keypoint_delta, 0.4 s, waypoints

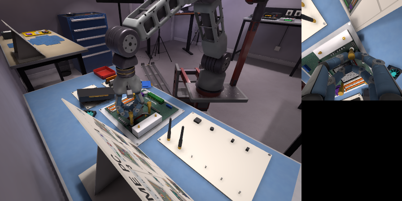R -81 362 439, 0 100 0, -97 0 -25, 11, tips 18 -14 147, 18 13 147, -18 6 144, -18 -6 144. Base. Camera 439, 0 59 81, 100 1 0

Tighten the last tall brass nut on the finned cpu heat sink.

R515500498485500478514500518t500513494i500480491m500489495r500510495 B500500500
